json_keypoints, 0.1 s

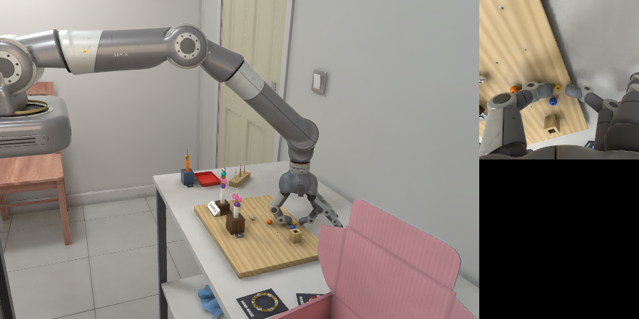R 761 -158 24, 3 -1 -100, 90 -44 4, 19, tips 0 -23 158, 30 125 157, 0 20 160, -30 125 157. Base. Camera 148 -997 602, 41 84 -35, 90 -42 5
{"arm": {"points": [756.9, -156.8, 144.1, 743.4, -149.6, 23.4, 778.7, -166.9, 24.9], "thumb": [0.0, -22.5, 157.9], "index": [30.3, 124.7, 156.8], "middle": [0.0, 20.1, 159.9], "ring": [-30.3, 124.7, 156.6]}, "base": [0.0, 0.0, 0.000]}

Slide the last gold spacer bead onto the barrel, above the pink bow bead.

{"arm": {"points": [756.8, -156.8, 144.2, 746.6, -151.2, 23.7, 775.3, -165.3, 24.9], "thumb": [0.0, -18.0, 157.9], "index": [30.3, 124.9, 156.4], "middle": [0.0, 15.6, 159.9], "ring": [-30.3, 124.3, 157.2]}, "base": [-0.2, 0.0, 0.000]}
